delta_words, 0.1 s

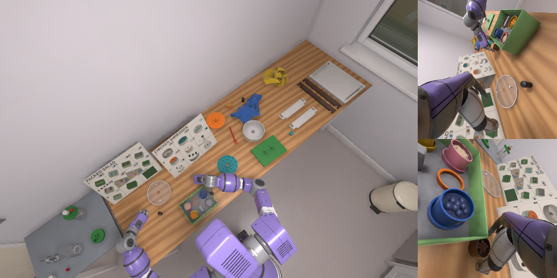R -177 1423 301, 13 93 33, -99 12 5, 41, tips 15 8 124, 15 85 126, 6 44 74, -10 40 66. L -532 1285 57, -44 81 40, -67 0 -74, 35, tips 15 -13 124, 15 -81 126, 7 -44 74, -10 -40 66. Base. Camera 1471, -8 92 39, 100 9 0

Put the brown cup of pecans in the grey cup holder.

R right 1 down 13 away 2 tipaway 0 open 1t500500500i500500500m500500500r500500499 L right 0 open 1t500500500i500500500m500500500r500500499 B500500500
